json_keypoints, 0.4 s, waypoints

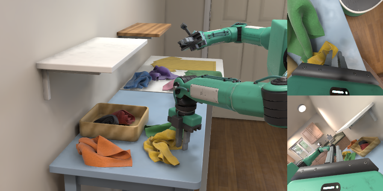R 509 -105 1095, 25 96 13, 84 -15 -52, 8. L 460 346 813, 4 -3 -100, -79 61 -5, 18. Base. Camera 376 1408 1328, 19 -93 -31, -98 -21 1
{"right": {"points": [478.7, -220.6, 1079.6, 496.8, -103.3, 1102.2, 520.4, -107.5, 1087.6]}, "left": {"points": [455.1, 349.4, 932.9, 445.4, 357.9, 812.0, 475.4, 334.5, 814.0]}, "base": [0.0, 0.0, 0.000]}

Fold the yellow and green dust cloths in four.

{"right": {"points": [478.4, -220.1, 1079.8, 496.5, -102.8, 1102.6, 520.8, -107.2, 1087.5]}, "left": {"points": [451.5, 352.2, 930.2, 447.3, 356.3, 809.6, 467.5, 340.6, 811.1]}, "base": [-0.4, 0.0, 0.000]}
